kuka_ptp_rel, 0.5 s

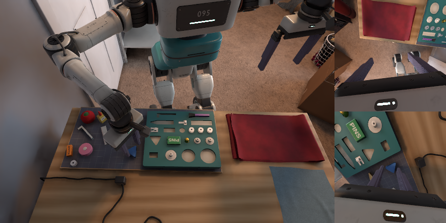R joints 88 61 -89 95 -91 89 -7, 481 -352 46, 1 0 -100, 65 -76 0, 47. L joints 123 49 -93 110 -62 103 -117, 380 213 249, 0 0 -100, 0 -100 0, 128. Torso joints 230. Camera 786 -287 702, -55 13 -83, 23 97 0

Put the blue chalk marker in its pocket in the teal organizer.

R: PTP_REL {A1 -1.50, A2 -0.15, A3 -0.45, A4 -0.17, A5 -0.88, A6 -1.70, A7 0.01}
